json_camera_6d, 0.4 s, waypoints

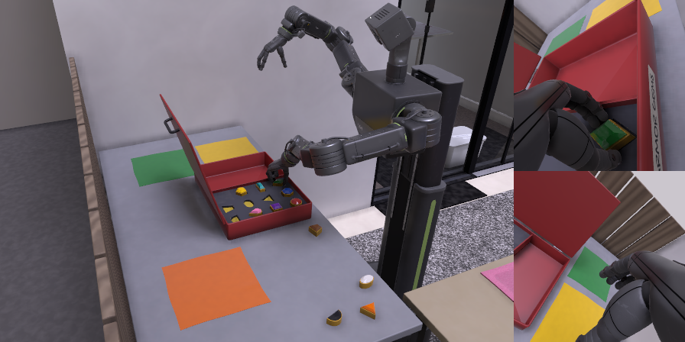R 63 -408 1710, 2 86 50, -96 15 -22, 81, tips 13 -10 103, 18 89 104, 3 89 105, -11 90 102, -24 88 86. L 84 38 1684, 3 86 50, 84 25 -48, 35, tips 12 -15 105, 20 -62 105, 6 -62 105, -9 -36 47, -18 -35 43. Base. Camera 951, -2 -86 -51
{"right": {"position": [0.063, -0.408, 1.710], "rotation": [0.271, 0.481, -0.834, -0.962, 0.154, -0.224], "gripper": 0.081, "thumb": [0.013, -0.010, 0.103], "index": [0.018, 0.089, 0.104], "middle": [0.003, 0.089, 0.105], "ring": [-0.011, 0.090, 0.102], "little": [-0.024, 0.088, 0.086]}, "left": {"position": [0.084, 0.038, 1.684], "rotation": [0.543, -0.435, 0.718, 0.839, 0.254, -0.481], "gripper": 0.035, "thumb": [0.012, -0.015, 0.105], "index": [0.020, -0.062, 0.105], "middle": [0.006, -0.062, 0.105], "ring": [-0.009, -0.036, 0.047], "little": [-0.018, -0.035, 0.043]}, "base": [0.000, 0.000, 0.000]}

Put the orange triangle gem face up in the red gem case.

{"right": {"position": [0.063, -0.408, 1.710], "rotation": [0.271, 0.482, -0.833, -0.962, 0.153, -0.225], "gripper": 0.081, "thumb": [0.013, -0.010, 0.103], "index": [0.018, 0.089, 0.104], "middle": [0.003, 0.089, 0.105], "ring": [-0.011, 0.090, 0.102], "little": [-0.024, 0.088, 0.086]}, "left": {"position": [0.085, 0.031, 1.675], "rotation": [0.543, -0.435, 0.718, 0.839, 0.254, -0.481], "gripper": 0.035, "thumb": [0.012, -0.016, 0.105], "index": [0.020, -0.063, 0.105], "middle": [0.006, -0.062, 0.105], "ring": [-0.009, -0.034, 0.051], "little": [-0.018, -0.033, 0.047]}, "base": [0.000, 0.000, 0.000]}
